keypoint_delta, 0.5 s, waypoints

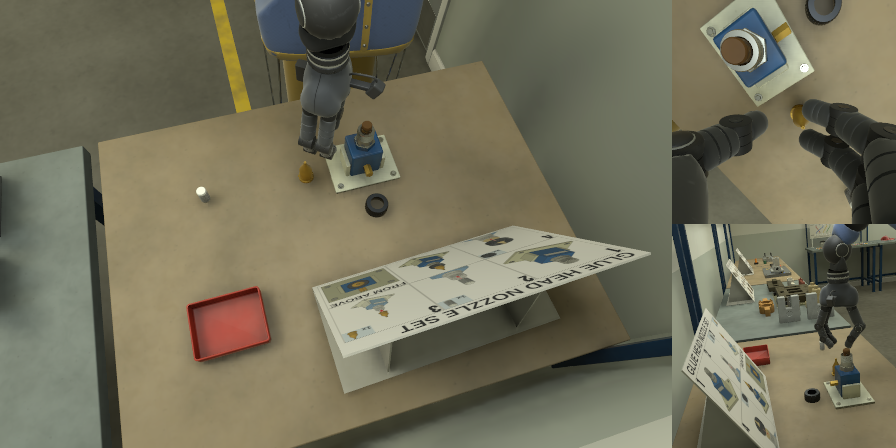R 1 625 435, 1 100 0, -35 0 -94, 29, tips 0 -26 176, 15 26 178, -15 26 178. Camera 763, 2 92 38, 100 -2 0

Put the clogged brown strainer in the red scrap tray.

R569466519498501495502501508t500504500i500496500m500496500
